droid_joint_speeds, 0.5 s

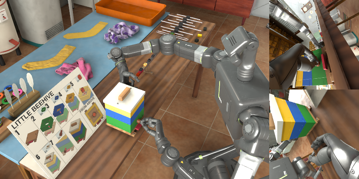R joints 92 48 -92 54 150 -102 27, 487 -257 104, -77 64 0, 41 49 -77, 25, tips 15 27 124, 23 67 125, 6 67 125, -10 40 66, -21 40 59. L joints 29 32 -42 112 -61 22 26, 475 -23 53, 82 -57 -1, 55 80 -26, 0, tips 14 -46 123, 22 -47 124, 6 -48 123, -10 -42 56, -22 -42 51. Torso joints 181. Base. Camera 587 841 1050, -6 -74 -67, -100 8 0

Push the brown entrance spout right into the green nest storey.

[0.00, 0.01, 0.00, 0.01, 0.00, 0.01, 0.00, 0.74, 0.000, 0.000, 0.000, 0.000, 0.000, 0.000, 0.000, 0.000, 0.000, 0.000, 0.000, 0.000, 0.000, 0.000, 0.000, -0.05, 0.06, 0.00, 0.08, -0.01, -0.03, 0.01, 1.00, -0.005, 0.022, 0.011, 0.004, -0.011, 0.006, 0.000, -0.011, 0.006, 0.000, -0.001, 0.003, 0.001, 0.002, 0.003, 0.000, 0.001, 0.000, -0.001]
